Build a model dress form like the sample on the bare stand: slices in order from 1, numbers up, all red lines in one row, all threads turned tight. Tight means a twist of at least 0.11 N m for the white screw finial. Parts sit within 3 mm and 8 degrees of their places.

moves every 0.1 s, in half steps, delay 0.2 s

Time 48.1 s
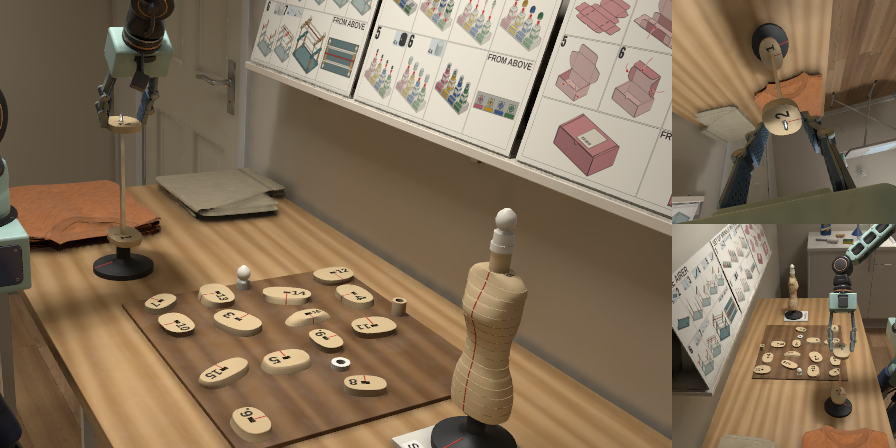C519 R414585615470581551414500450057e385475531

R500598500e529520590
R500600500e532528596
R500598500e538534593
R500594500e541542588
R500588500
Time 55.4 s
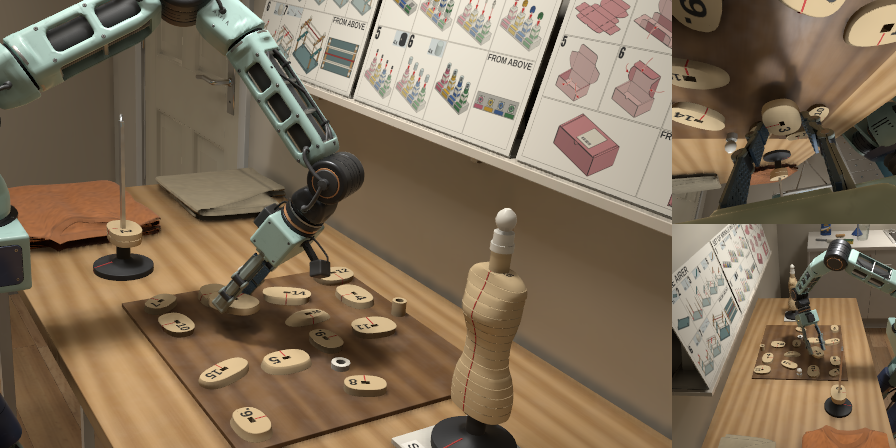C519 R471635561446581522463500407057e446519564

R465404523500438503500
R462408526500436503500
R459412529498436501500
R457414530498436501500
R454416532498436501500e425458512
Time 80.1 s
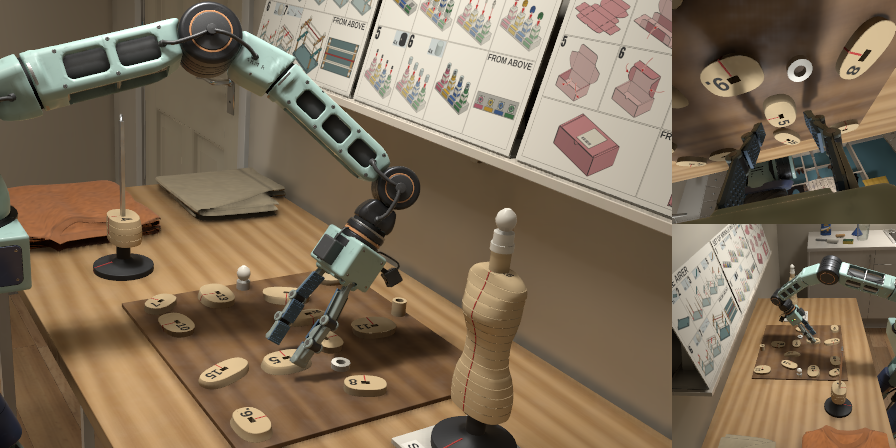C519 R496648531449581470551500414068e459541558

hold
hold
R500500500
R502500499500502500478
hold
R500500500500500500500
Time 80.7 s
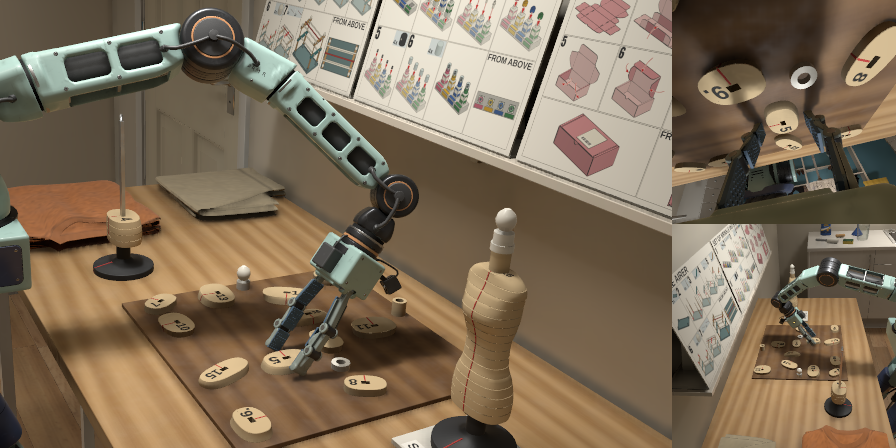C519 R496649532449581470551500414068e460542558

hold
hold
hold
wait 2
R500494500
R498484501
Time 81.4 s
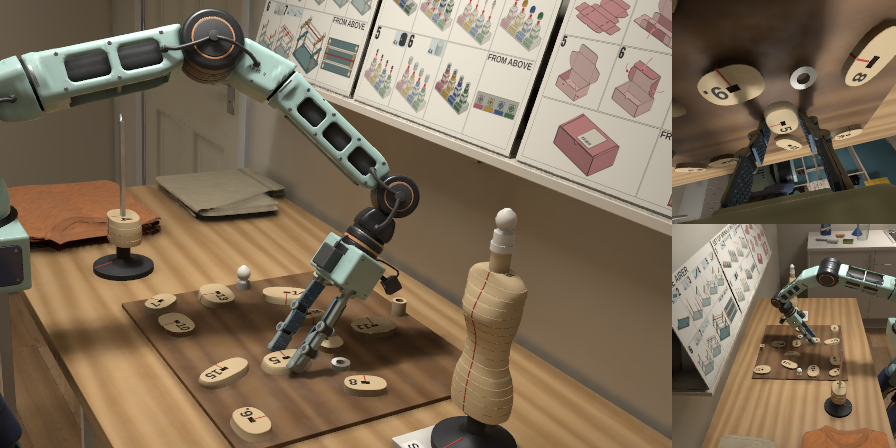C519 R496649532449581470551500414050e460542558

R491458508500496500500
R483430517500492500500
R470410530500486500500
R458402540500480500500
R448402547500476500500e422410538
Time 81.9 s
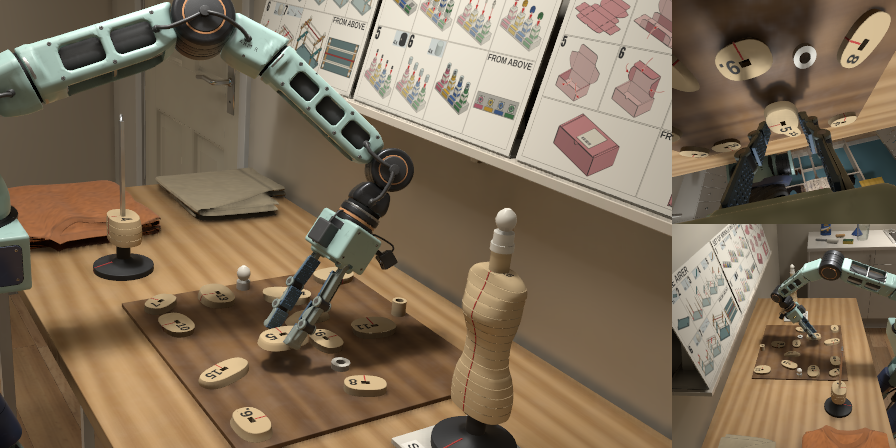C519 R492635535452581468556500417050e453529561

R442406552498472501500
R439410558500470503500
R437414559500468503500
R434418562500466500500
R431422564500464500500
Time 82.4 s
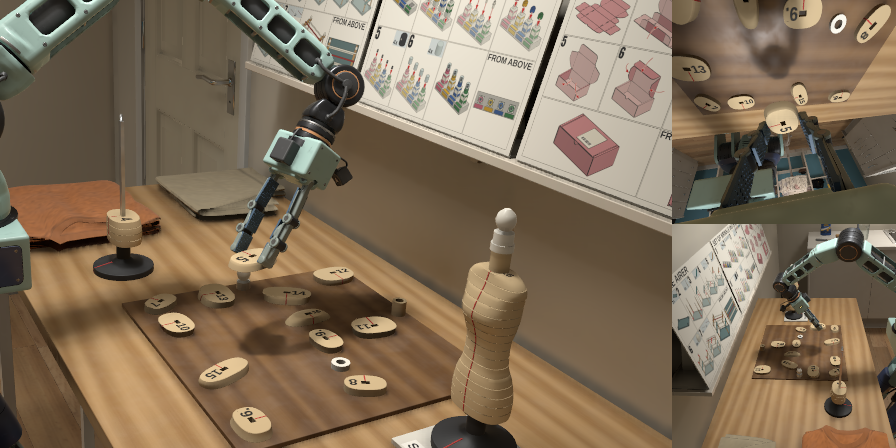C519 R477610550463582457576500435050e430504569

R431426564501462502500
R431430564501460502500
R428430567501458502500
R425434566500458500500
R426438568498456501500
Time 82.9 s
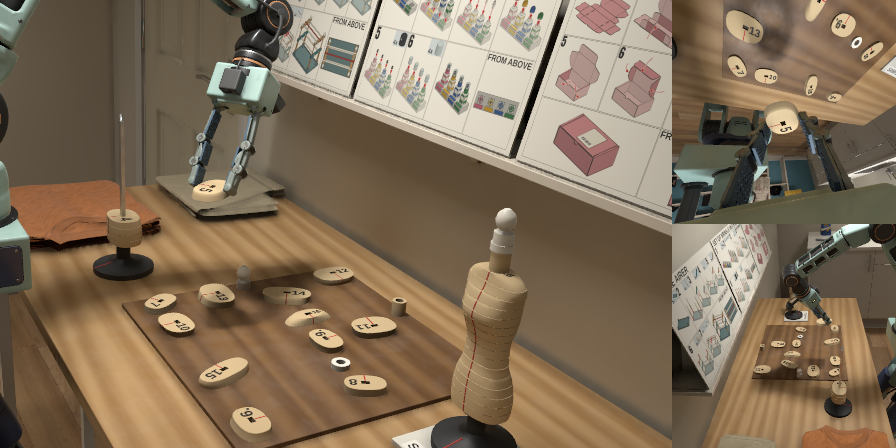C519 R458589568483583447595499468050e405488564

R428444569500454503500
R425448572500452503500
R421450575498452501500
R423458576498454501500
R424466580497454500500
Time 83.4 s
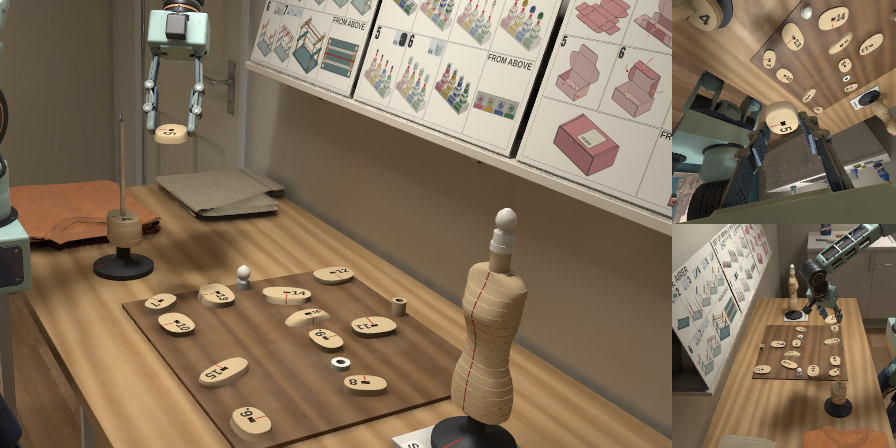C519 R437574588508583445599499513050e390481557

R423478583497458500500e466506525
R426494584496466498500
R438512576496476498500
R452524565497484500500
R470526545498492501500
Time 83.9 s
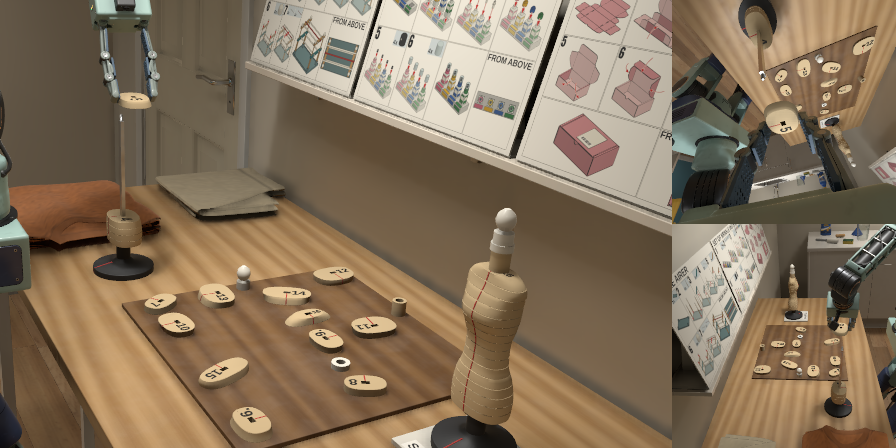C519 R417570610528581448589499547050e382484564

R480522529
R490514516
R495508507
hold
hold
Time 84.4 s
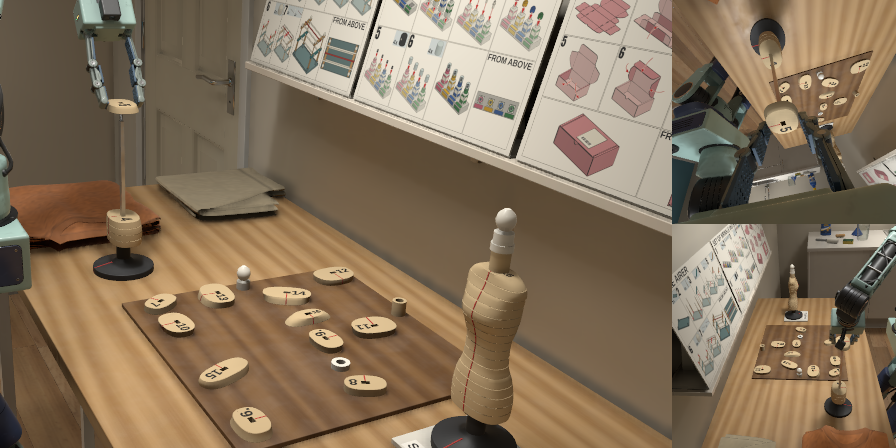C519 R412574618529580448587500550050e380488572

hold
R503502500
R504506502500502500500
R504508502500504500500
R501510502
R500510500
R500510500
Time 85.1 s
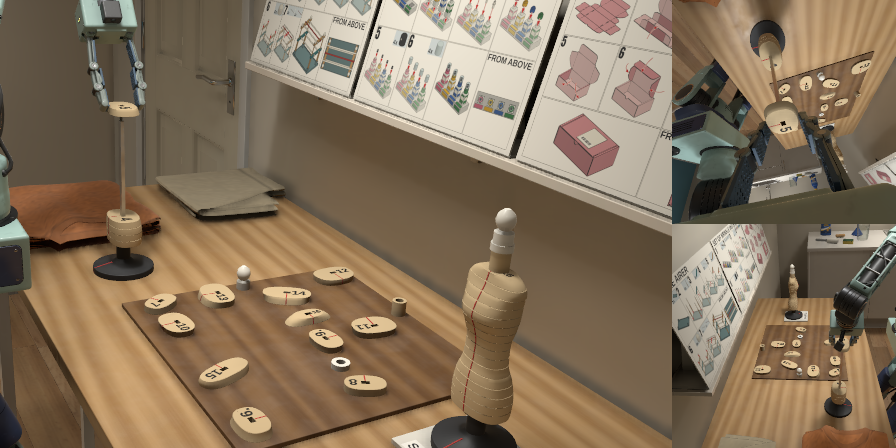C519 R413576618528581448588500548050e381488573

R500512500
R500512500
R500510500
R500510500
R500508500
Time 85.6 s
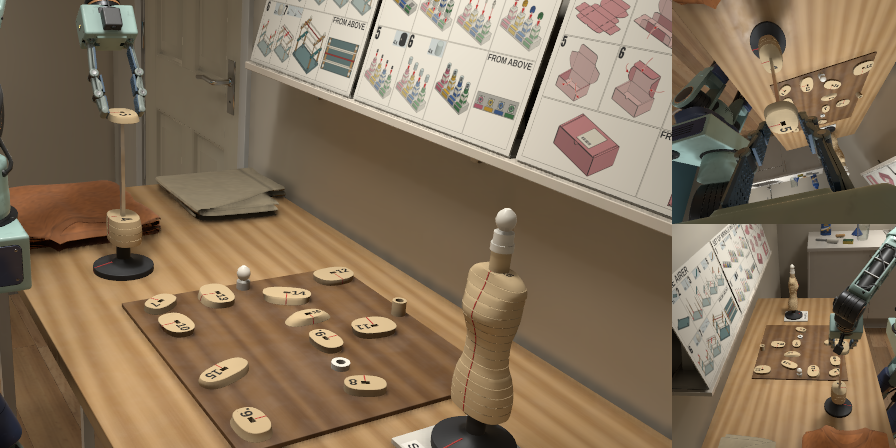C519 R412579618528581448588500548050e381489574

hold
hold
hold
R503510500
R503524500
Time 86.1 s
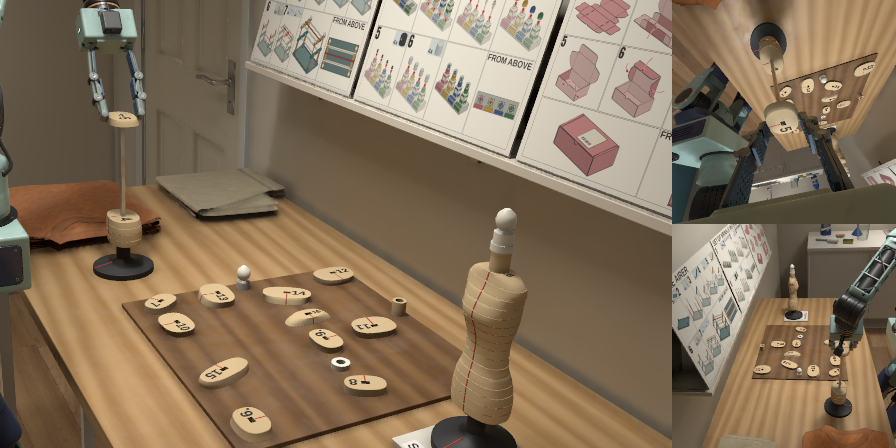C519 R412580618528581448588500548050e381489574

R503550500
R500576500
R500596500
R503604500
R503602500e494534541
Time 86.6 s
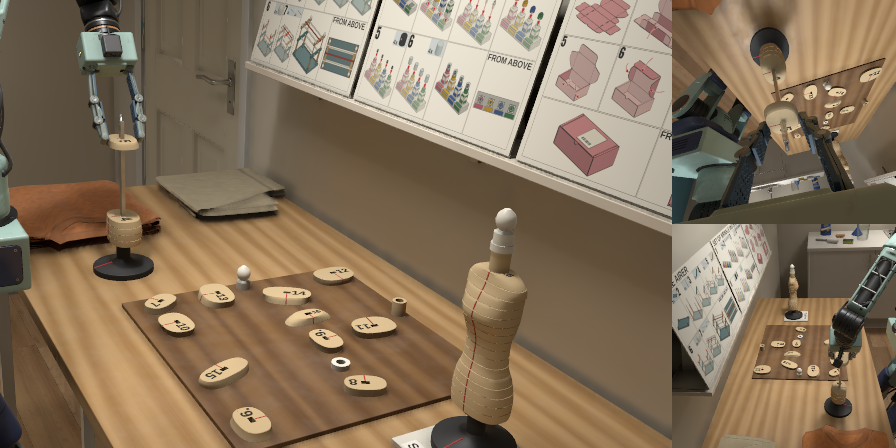C519 R412596618528580447588501548050e381494580

R500594500
R500580500503500500500
R503568500
R502548499
R502532499
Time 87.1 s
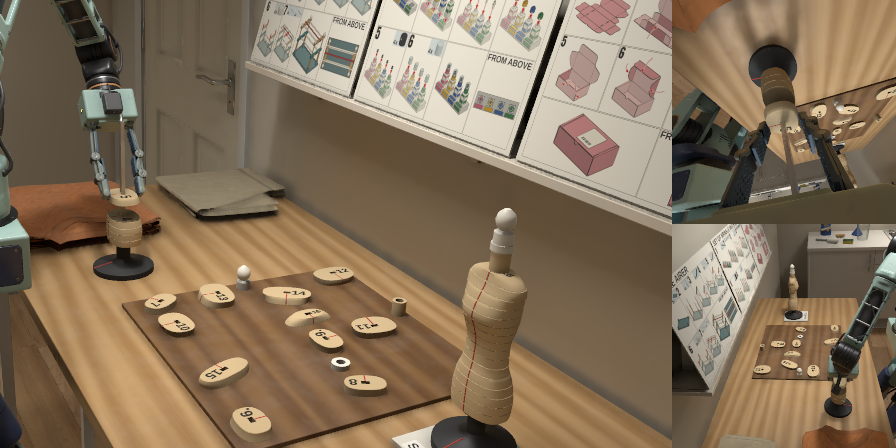C519 R412620618528580448588501548050e381503591

R500518500
R500508500
hold
hold
R500500500
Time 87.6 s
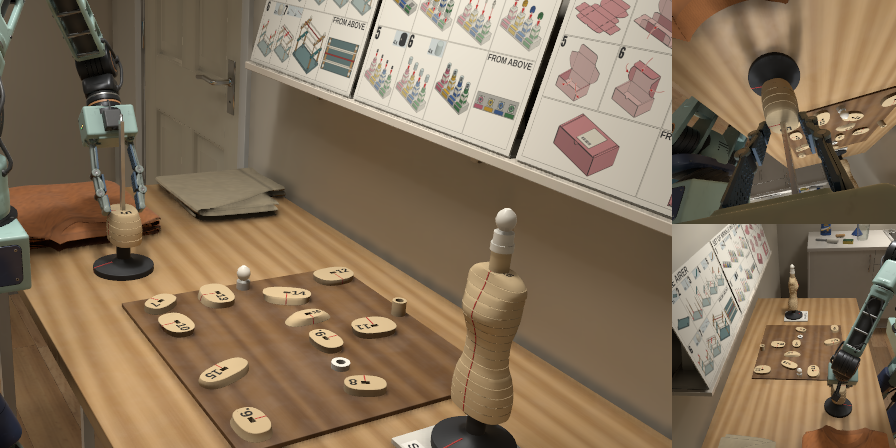C519 R412624618528581448588500548050e381505593

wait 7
R500500500500500500517
hold
hold
hold
hold
hold
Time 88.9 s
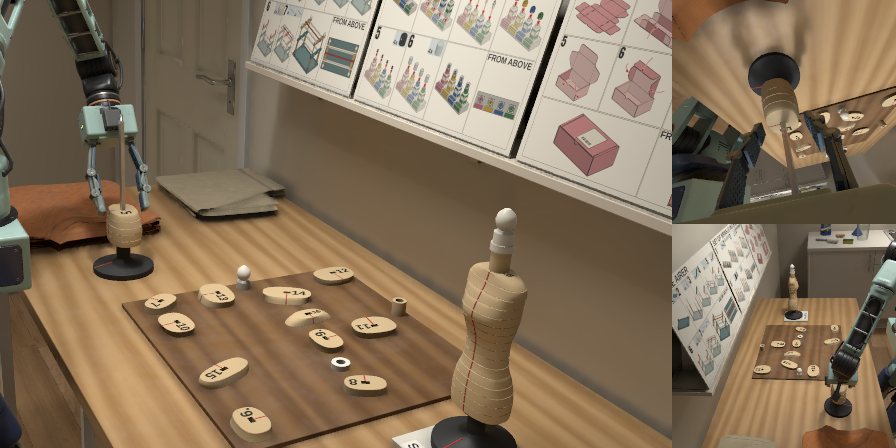C519 R412624618528581448588500548068e381505593

R500494503
R498484507
R493456514501502502500
R487424519501504502500
R487398513501510502500
R493386501501518502500
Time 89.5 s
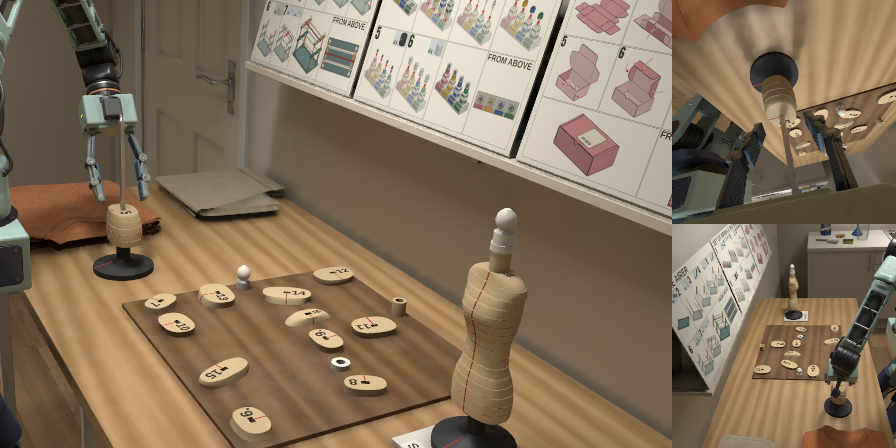C519 R411615621527581449588500547068e381501589

R508388478503530503500
R520402455504540502500
R535424432503548500500
R545446416503554500500
R552466406501558502500
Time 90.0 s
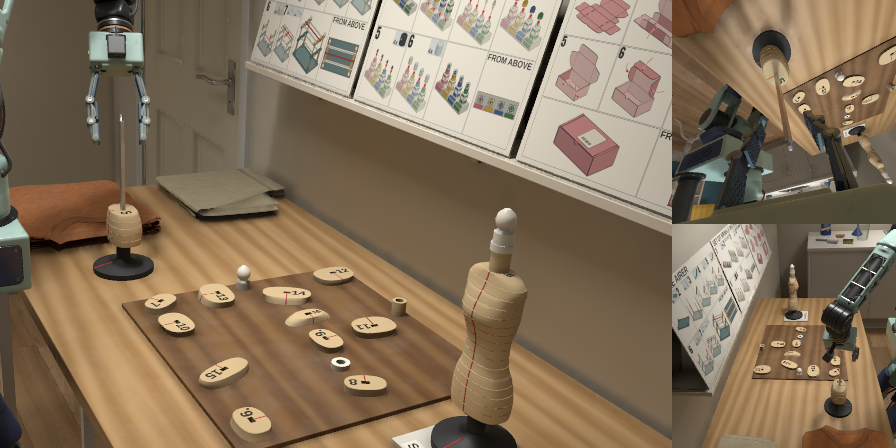C519 R414587612510584446598500518068e385489574

R556484400501560502497
R557498399503562500500
R558508401502560499500
R557516402500558500500e525494474
R558522404500558500500
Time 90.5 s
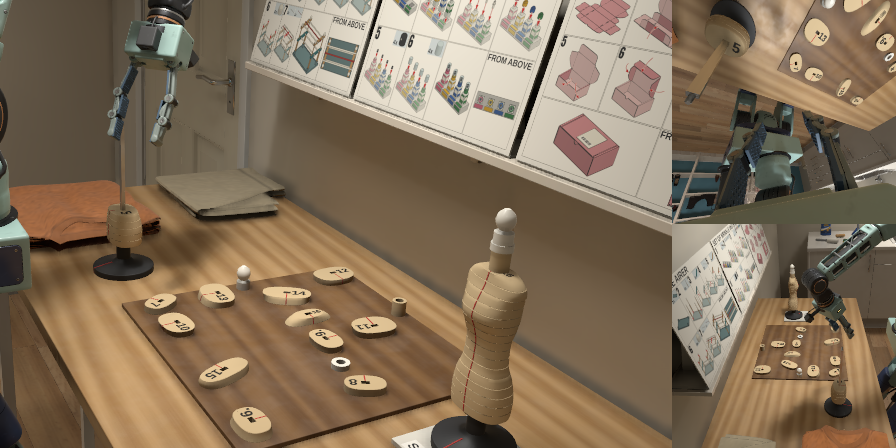C519 R429583585480585452593500462065e393482558

R559526405499558498500
R559532405499558498500
R558536406498558501497
R558538406498558501500
R557540409499558498500
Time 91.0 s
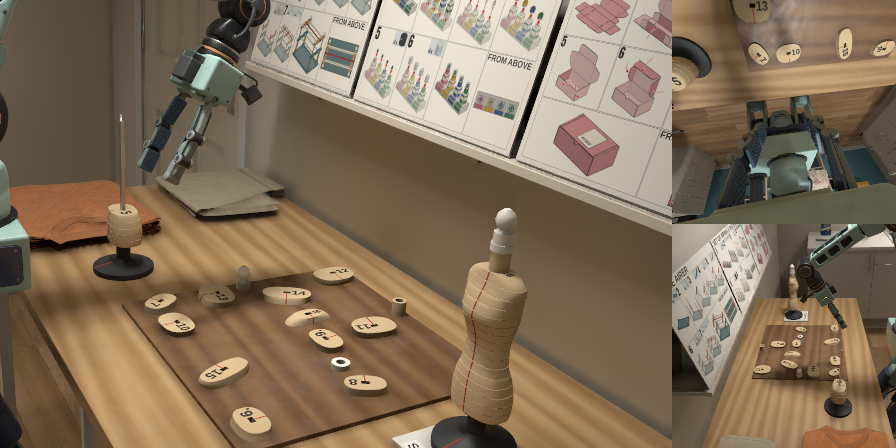C519 R444591559456585470558501418065e405484555

R556544410499558498500
R556546410497558500500
R556548410498558501500e588548488
R554548414500558500500
R554550414500560500500
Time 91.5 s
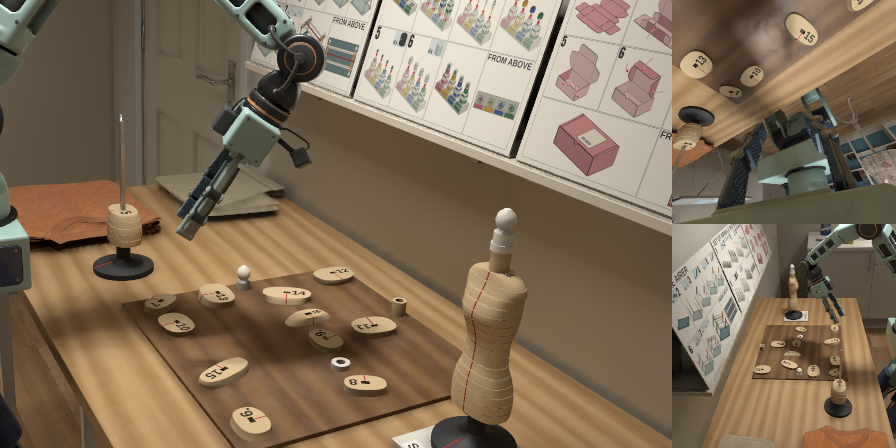C519 R460604534445584498505500400062e428494553

R553552416498558501500
R551556414498558501500
R553558416501558502500
R551560414501558502500
R549560418501556502500
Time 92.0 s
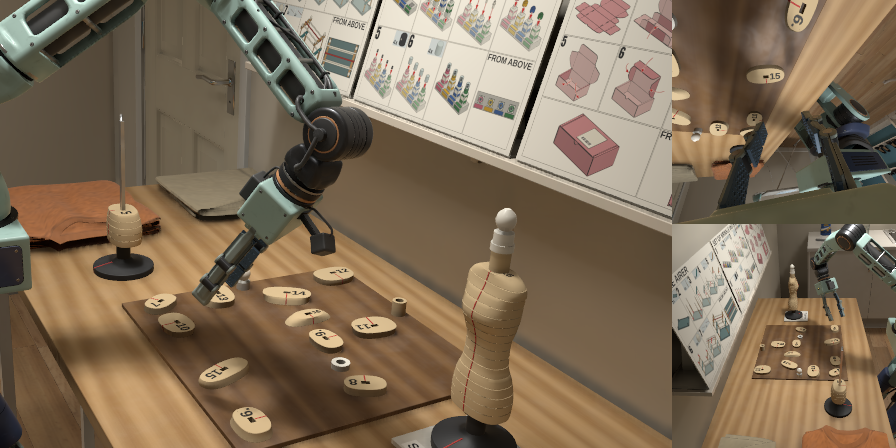C519 R474618510450582528450500413062e451512536

R548560422502554499500e543570416
R541556430502544499500
R535550438500534500500
R527536454500520500500
R520526471500510497500
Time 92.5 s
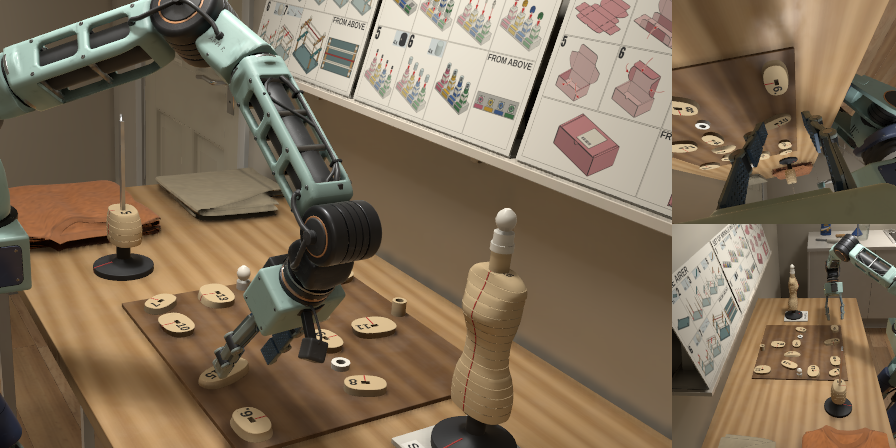C519 R485634489466580549417499444062e462531513

R513514487
R506506495
hold
R500500500
hold
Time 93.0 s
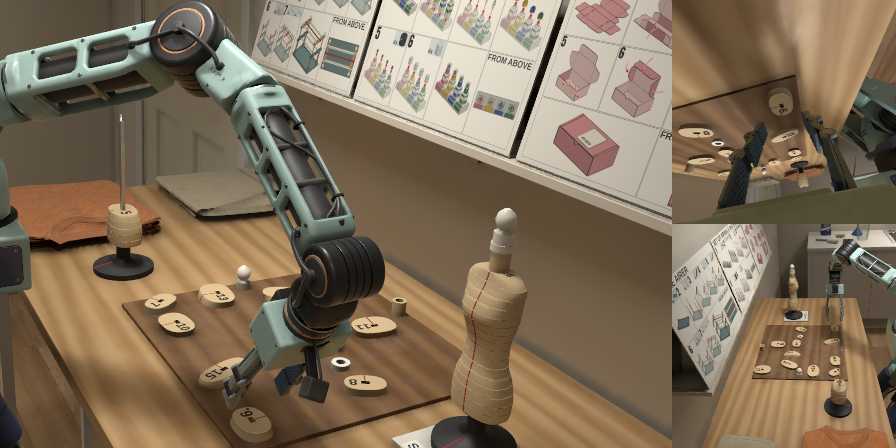C519 R488638484469581550415500447062e463536508

hold
R498500504
R495506507
R492518509
R493532511
R495538509
R497538505
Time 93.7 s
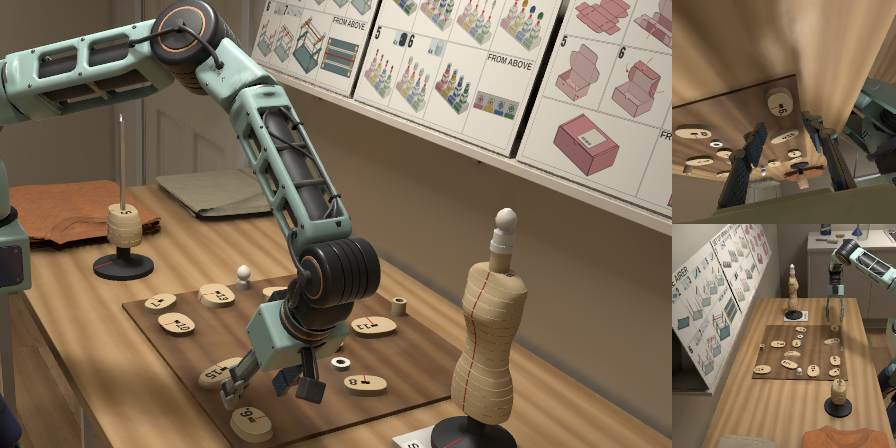C519 R486641486469581550415500447062e463536509

R498530501
R500520500
R499512498
R502506499
R502502499
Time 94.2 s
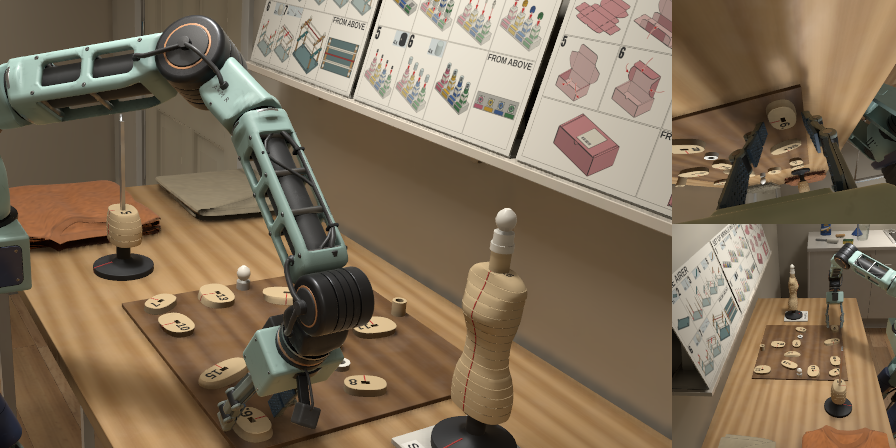C519 R486649487469580550415500447062e464541508

R500500500
R500500500500502500479
hold
hold
hold
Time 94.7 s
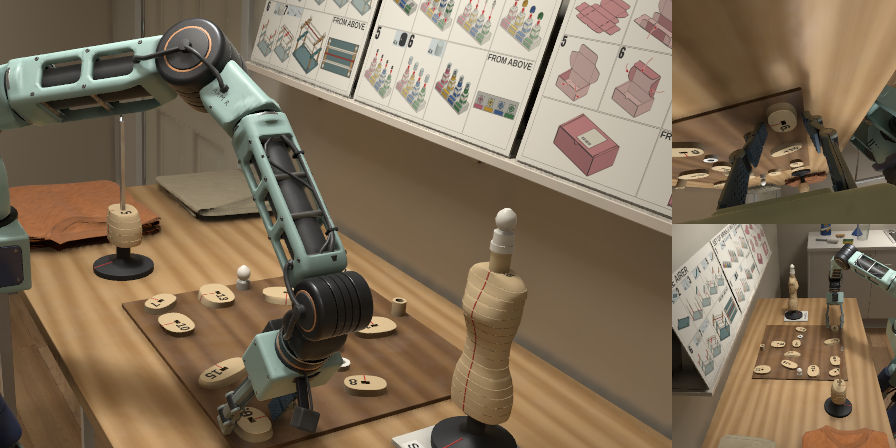C519 R486649487469581551415500448058e464541508

hold
hold
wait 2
R500494500
R498484501500498500500
R493460511498490501500e497476525
